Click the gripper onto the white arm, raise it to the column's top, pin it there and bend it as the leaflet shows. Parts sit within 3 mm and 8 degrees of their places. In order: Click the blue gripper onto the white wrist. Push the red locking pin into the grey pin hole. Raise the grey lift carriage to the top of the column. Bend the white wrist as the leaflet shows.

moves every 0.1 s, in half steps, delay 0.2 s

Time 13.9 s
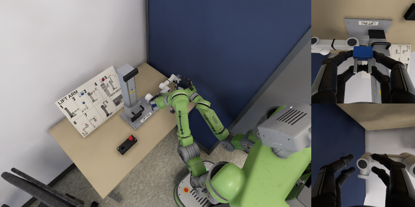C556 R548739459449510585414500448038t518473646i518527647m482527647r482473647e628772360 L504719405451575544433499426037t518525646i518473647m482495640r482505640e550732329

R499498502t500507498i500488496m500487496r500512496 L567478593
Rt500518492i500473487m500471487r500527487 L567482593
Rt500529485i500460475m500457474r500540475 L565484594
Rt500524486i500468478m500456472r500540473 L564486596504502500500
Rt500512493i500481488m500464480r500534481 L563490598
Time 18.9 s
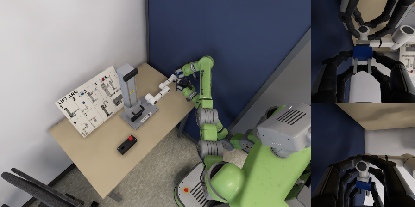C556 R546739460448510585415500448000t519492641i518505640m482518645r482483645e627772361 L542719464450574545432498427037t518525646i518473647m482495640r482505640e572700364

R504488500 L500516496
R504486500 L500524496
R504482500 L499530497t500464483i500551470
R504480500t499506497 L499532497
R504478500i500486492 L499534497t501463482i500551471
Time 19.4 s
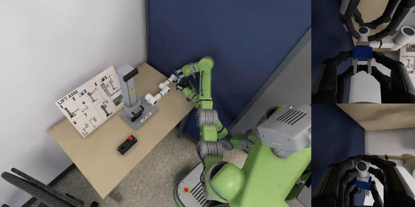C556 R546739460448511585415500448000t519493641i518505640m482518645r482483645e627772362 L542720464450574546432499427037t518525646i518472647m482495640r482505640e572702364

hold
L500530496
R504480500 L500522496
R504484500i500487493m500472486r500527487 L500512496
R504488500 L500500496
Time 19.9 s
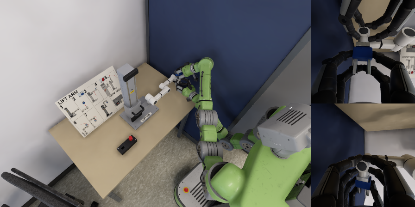C556 R546740460448512585415500448000t519493641i518505641m482518645r482483645e627772362 L543721464450573546432499427037t518525646i518472647m482495640r482505639e572702364

R504490500 L500492496
R503492499 L500486496
Rt500505497m500472487r500526487 L500484496
R504494500
R504496500 L500486496
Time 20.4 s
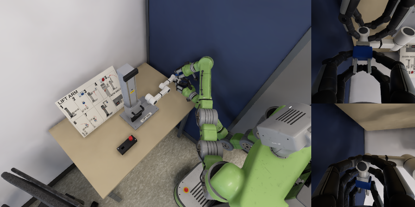C556 R546740460448511585415500448000t519493641i518505641m482518645r482483645e627773361 L542720465450574544432498427037t519525646i518472647m482495640r482505640e572700364

hold
hold
Rt499506497m500471486
hold
hold
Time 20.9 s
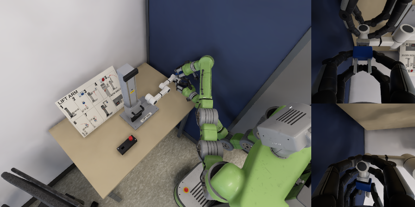C556 R546739460448510585415500448000t519493641i518505640m482518645r482483645e627772361 L542718464450574545432499427037t519525646i518472647m482495640r482505640e572699364

hold
L502494497
L502490497
L502482497
L500480496
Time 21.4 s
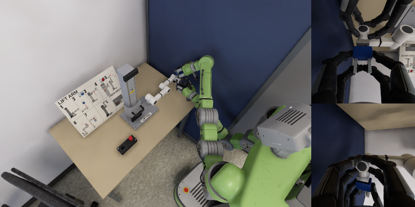C556 R546739460448510585415500448000t519493641i518505640m482518645r482483645e627772361 L542718464450574545432498427037t519525646i518472647m482495640r482505640e572699364

Rm500472487 L500484496t499463482i501551471
L499492497i501551471
Li502551471
Li502551471
Li502551471
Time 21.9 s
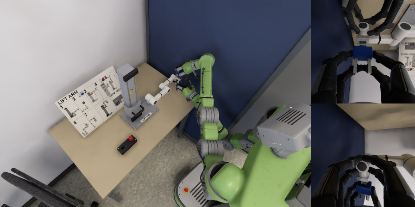C556 R546739460448510585415500448000t519493641i518505640m482518645r482483645e627772361 L542715464450574545432498427037t518525646i518472647m482495640r482505640e572696364

Li502551471
L502498497i502551471
Rt499505497 Li502551471
Li502551471
Li502551471
Rt499506497m500472486 Li502551471
Ri500487493m500471486r500527486 Li502551471
L499500497i502551471
L499504497i502551471
L502506497501498498500i502551471
L502508497i502551471
L502510497498498499500i502551471
L499512497i502551471
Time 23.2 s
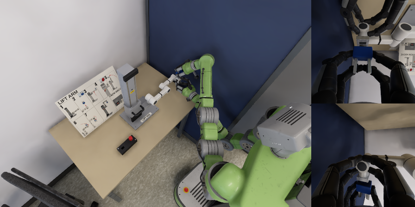C556 R546739460448510585415500448000t519493641i518505640m482518645r482483645e627772361 L542716464450574545432499426037t518525646i518472647m482495640r482505640e572697364

L501508498i502551471
L501506498i502551471
L502502497i502551471
L500500496i502551471
Li502551471
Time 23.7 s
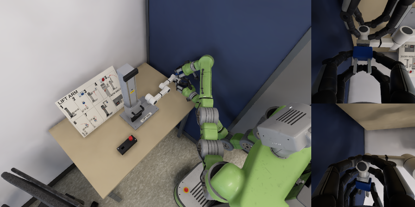C556 R546739460448510585415500448000t519493641i518505640m482518645r482483645e627772361 L542719465450575544433499426037t518525646i518472647m482495640r482505640e572698364

Li502551471
Li502551471
Rm500472487r500526487 Li502551471
Li502551471
Li502551471
Li502551471
R504496500 L502502497i502551471
R504494500 L502506497i502551471
R504492500 L500512496i502551471
R504488500 L499514497i502551471
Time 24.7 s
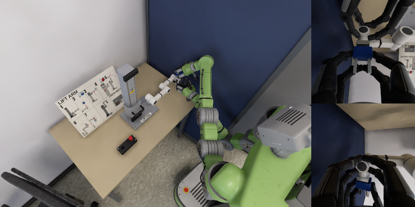C556 R546739460448510585415500448000t519493641i518505640m482518645r482483645e627772361 L542719464450575544433499426037t518525646i518472647m482495640r482505640e572698364

R504486500 L499522497i502551471
R504482500 L499528497i502551471
R504480500t500505497i500488493 L499534497i502551471
R504476500m500473487 L499536497i502551471
L500536496
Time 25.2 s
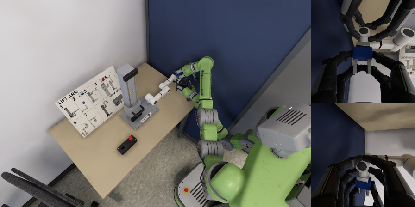C556 R546740460448511585415500448000t519493641i518505641m482518645r482483645e627772362 L543720464450574545433499426037t518525646i518472647m482495640r482505640e572700364

hold
hold
hold
R504476500 L499528497i500552470m500526483r500474483
R504478500 L499520497
R504482500i500486493m500472486 L500510496
